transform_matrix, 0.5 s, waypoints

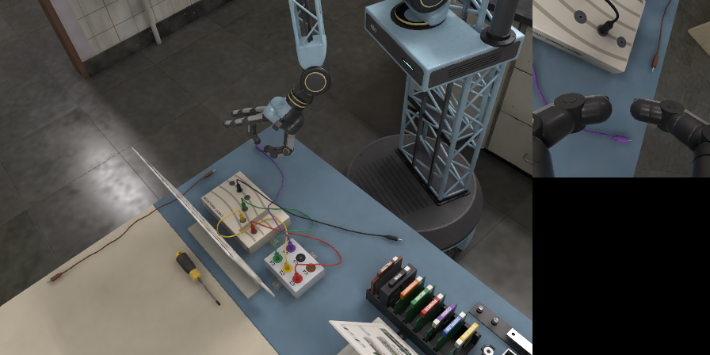R 631 126 135, 64 -9 -76, 50 -70 50, 16, tips 0 -21 158, 30 116 164, 0 19 160, -30 124 157. Base. Camera 817 1086 1157, -12 -63 -77, -93 34 -13
matrix: 0.578 0.500 0.645 0.631 0.705 -0.704 -0.086 0.126 0.411 0.504 -0.759 0.135; gripper: 0.016; thumb: 0.000 -0.021 0.158; index: 0.030 0.116 0.164; middle: 0.000 0.019 0.160; ring: -0.030 0.124 0.157
base: 0.000 0.000 0.000

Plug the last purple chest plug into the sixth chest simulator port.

matrix: 0.483 0.757 0.440 0.624 0.861 -0.320 -0.395 0.083 -0.158 0.570 -0.807 0.119; thumb: 0.000 -0.021 0.157; index: 0.030 0.125 0.157; ring: -0.030 0.125 0.157
